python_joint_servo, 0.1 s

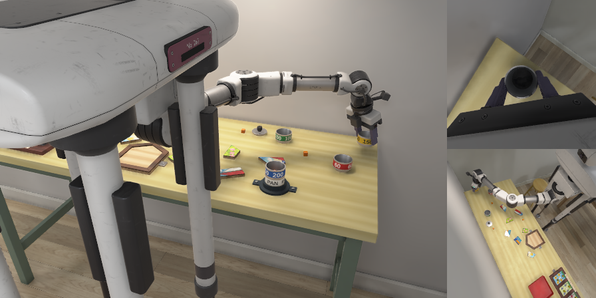R joints 10 87 88 62 -76 -72 147, 789 -486 60, 26 -25 -93, -66 -75 1, 57. Torso joints 607. Base. Camera -456 -431 663, 81 31 -49, 35 -94 -1
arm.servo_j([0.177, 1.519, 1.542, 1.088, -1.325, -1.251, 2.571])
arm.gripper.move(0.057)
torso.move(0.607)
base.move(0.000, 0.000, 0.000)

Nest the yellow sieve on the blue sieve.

arm.servo_j([0.107, 1.577, 1.537, 1.224, -1.362, -1.300, 2.510])
arm.gripper.move(0.047)
